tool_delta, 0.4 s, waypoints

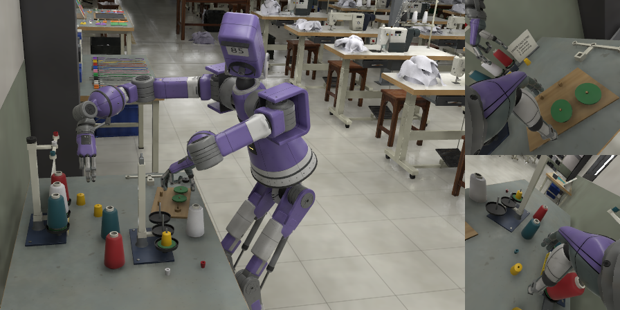R -463 818 1811, -1 100 0, 23 0 -97, 88, tips 15 -4 124, 24 98 125, 6 98 125, -10 40 66. L -153 906 1909, 0 100 0, 100 0 -2, 89, tips 15 5 124, 24 -99 125, 7 -98 125, -10 -40 66. Base. Camera 985, 2 37 93, 100 -6 0

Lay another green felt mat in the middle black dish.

R500500500500500500501t500499500i500500500m500500500r500500500 L513500533500500500486t500492500i500508500m500507500r500500500 B500500500
